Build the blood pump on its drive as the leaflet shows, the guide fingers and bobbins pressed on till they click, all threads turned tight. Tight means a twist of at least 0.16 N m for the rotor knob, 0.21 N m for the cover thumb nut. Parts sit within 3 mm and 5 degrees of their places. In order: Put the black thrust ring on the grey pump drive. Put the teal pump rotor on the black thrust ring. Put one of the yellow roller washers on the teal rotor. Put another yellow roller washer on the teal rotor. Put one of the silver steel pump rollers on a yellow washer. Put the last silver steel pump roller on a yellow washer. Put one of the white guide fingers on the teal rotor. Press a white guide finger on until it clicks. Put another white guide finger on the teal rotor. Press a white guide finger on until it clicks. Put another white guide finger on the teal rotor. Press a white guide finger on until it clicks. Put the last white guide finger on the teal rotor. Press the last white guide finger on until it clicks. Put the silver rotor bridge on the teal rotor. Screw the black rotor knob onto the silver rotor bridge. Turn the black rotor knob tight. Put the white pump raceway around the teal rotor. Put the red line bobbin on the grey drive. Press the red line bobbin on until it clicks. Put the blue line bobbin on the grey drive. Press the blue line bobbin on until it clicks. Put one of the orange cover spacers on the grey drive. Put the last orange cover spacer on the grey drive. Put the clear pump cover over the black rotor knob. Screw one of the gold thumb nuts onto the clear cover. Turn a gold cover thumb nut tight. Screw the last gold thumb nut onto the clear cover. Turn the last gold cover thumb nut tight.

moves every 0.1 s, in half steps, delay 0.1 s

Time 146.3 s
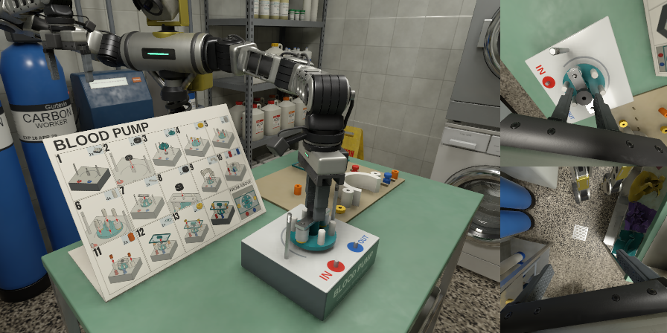C523 R375534481500600500595500470110e316491520 L531578375501600500477500597036e528525447

L498500500500398500500
L500500502500406500500
L500500500500442500500
L500500500500486500464
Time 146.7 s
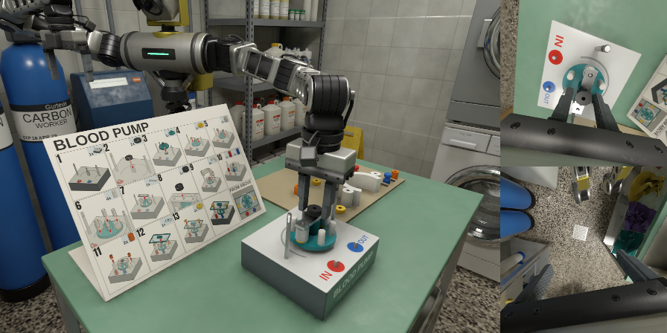C523 R375534481500600500595500470110e316491520 L531578375500600500419500559036e528526447

L500500500500540500500
L500500500500582500500
L500500500500600500500e502492500
L500500500500602500500
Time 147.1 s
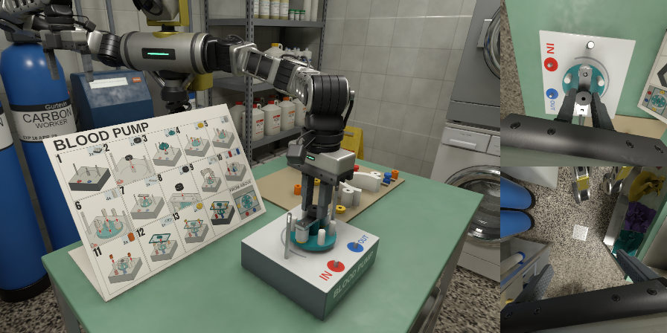C523 R375534481500600500595500470110e316491520 L531578375501600500446500584025e528526447

L502500500500602500500
L502500500500604500500
L502500500500604500500
L500500500500602500500
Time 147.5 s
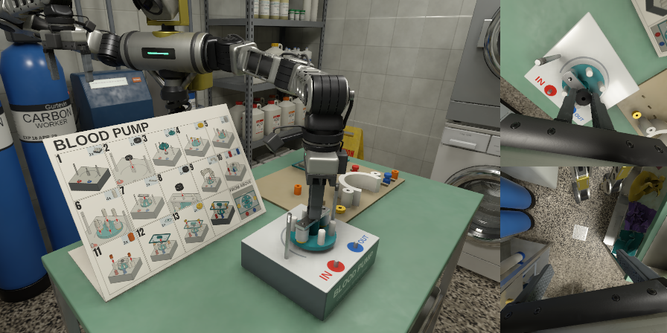C523 R375534481500600500595500470110e316491520 L531578375501600500522500597025e528525447

L500500498500602500500
L500500498500602500500
L500500498498602500500e506492502
L500500498498604500500
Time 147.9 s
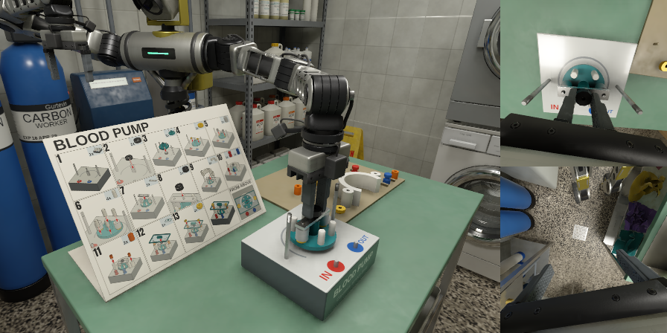C523 R375534481500600500595500470110e316491520 L531578375500600500584500554025e528525447

L500500498500604500500
L500500498500602500500
L500500498500602500500
L500500498500602500500
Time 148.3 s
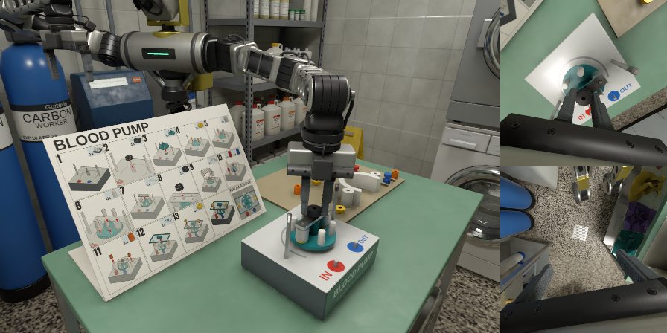C523 R375534481500600500595500470110e316491520 L531578375500600500598500478025e529524448

L500500498498602500500
L500500498498602500500
L500500498500604500500e498492498
L500500498500604500500
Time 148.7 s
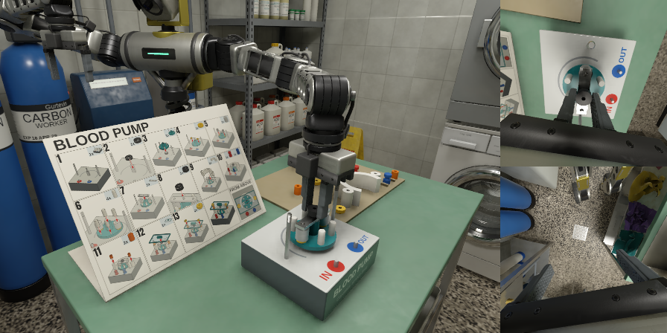C523 R375534481500600500595500470110e316491520 L531578375500600500554500416025e529525448

L500500498500602500500
L500500500500602500500
L500500500500602500500
L500500500500602500500
